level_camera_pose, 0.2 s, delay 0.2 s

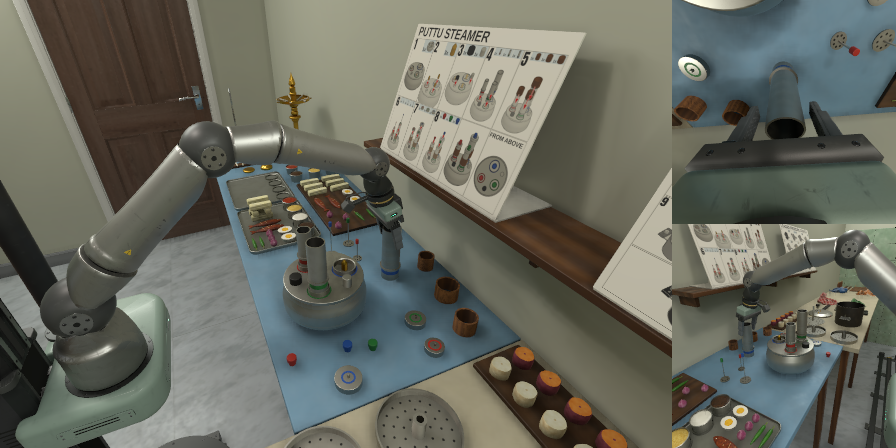R 126 537 802, 24 97 9, -37 0 93, 72. Base. Camera 1510, -2 52 85, 100 4 0
R531634451524597509463500593072 B500500500

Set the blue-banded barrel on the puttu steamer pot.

R532635451524597510463500593072
